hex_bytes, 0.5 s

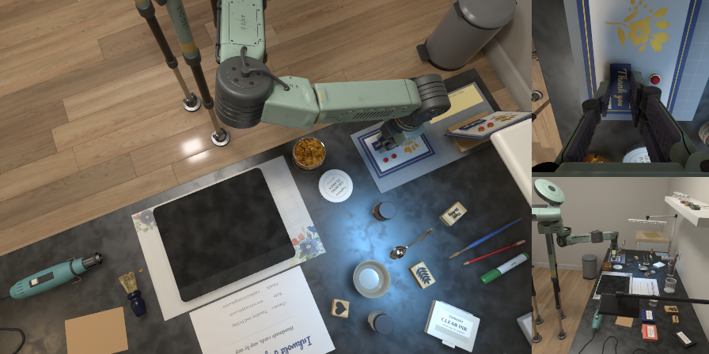R 308 849 305, 0 100 0, 41 0 -91, 23. Base. Camera 886, -1 97 24, 100 1 0

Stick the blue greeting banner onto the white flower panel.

8007FE82580C7FE7FFAFB800800800
